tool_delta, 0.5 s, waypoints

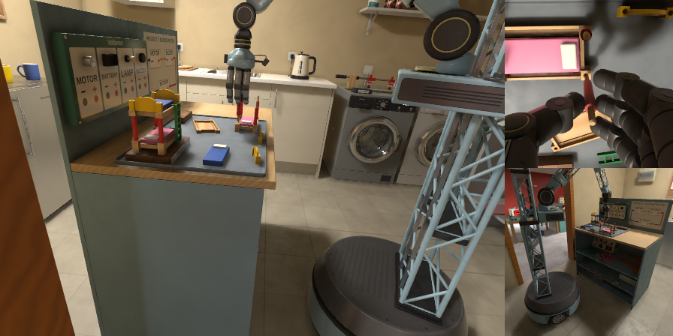R -39 177 1086, -1 100 -4, -12 -5 -99, 9, tips 0 -16 175, 30 13 177, 0 17 178, -30 13 177. Base. Camera 1139, 3 40 92, 100 -8 0

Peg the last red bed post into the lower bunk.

R500497511498499500491t500503499i500501500m500495498r500501500
